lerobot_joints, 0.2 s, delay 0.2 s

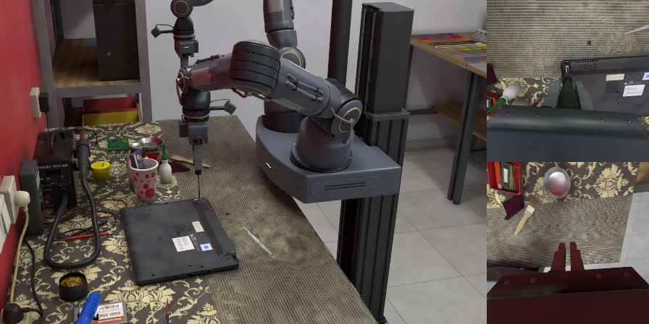R joints 0 3 -23 111 -20 60 -13, 341 -378 233, 0 0 -100, 0 -100 0, 8. L joints 24 52 61 117 -68 72 -109, 378 88 131, 0 0 -100, 8 100 0, 26. Torso joints 498. Base. Camera 588 1452 747, -22 -89 -41, -97 23 1
{"right_j1.pos": -0.3, "right_j2.pos": 3.0, "right_j3.pos": -22.8, "right_j4.pos": 111.4, "right_j5.pos": -20.0, "right_j6.pos": 59.5, "right_j7.pos": -13.4, "right_grip.pos": 7, "left_j1.pos": 24.1, "left_j2.pos": 52.5, "left_j3.pos": 61.4, "left_j4.pos": 116.8, "left_j5.pos": -67.9, "left_j6.pos": 71.6, "left_j7.pos": -109.0, "left_grip.pos": 24, "t1.pos": 497.8, "forward.pos": 0.0, "left.pos": 0.0, "turn_left.pos": 0.0}

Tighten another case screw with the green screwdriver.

{"right_j1.pos": -0.2, "right_j2.pos": 3.0, "right_j3.pos": -22.8, "right_j4.pos": 111.5, "right_j5.pos": -20.0, "right_j6.pos": 59.4, "right_j7.pos": -13.4, "right_grip.pos": 8, "left_j1.pos": 20.1, "left_j2.pos": 47.0, "left_j3.pos": 54.2, "left_j4.pos": 117.1, "left_j5.pos": -63.0, "left_j6.pos": 65.2, "left_j7.pos": -61.3, "left_grip.pos": 0, "t1.pos": 497.9, "forward.pos": -0.1, "left.pos": 0.0, "turn_left.pos": 0.0}
